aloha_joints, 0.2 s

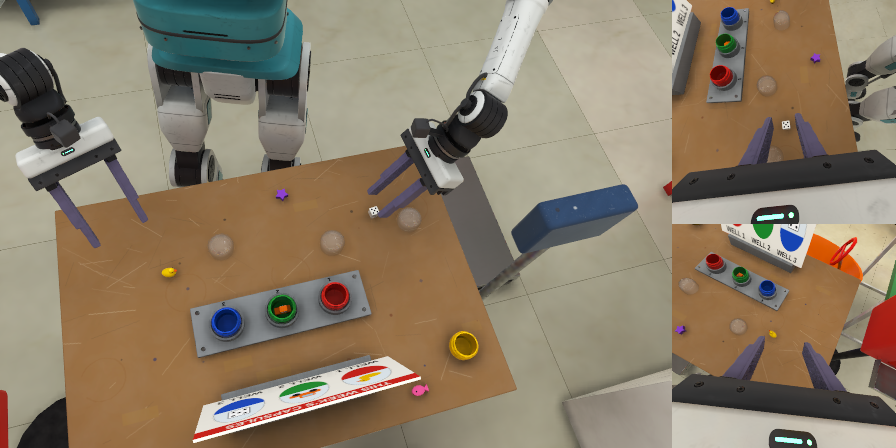R joints 50 35 -45 116 -126 88 21, 510 -92 141, 43 34 -84, 62 -78 0, 71. L joints 25 96 -49 112 -61 47 -66, 378 354 60, 23 -49 -84, -91 -41 -1, 41. Torso joints 373. Base. Camera 835 212 925, -42 6 -91, -5 99 9
[0.435, 1.679, -0.848, 1.952, -1.063, 0.821, -1.151, 0.32, 0.875, 0.611, -0.792, 2.033, -2.204, 1.541, 0.366, 0.55, 0.373, 0.000, 0.000, 0.000]

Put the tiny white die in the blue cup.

[0.437, 1.679, -0.850, 1.946, -1.049, 0.832, -1.177, 0.32, 0.876, 0.611, -0.792, 2.033, -2.205, 1.542, 0.366, 0.55, 0.373, 0.000, 0.000, 0.000]
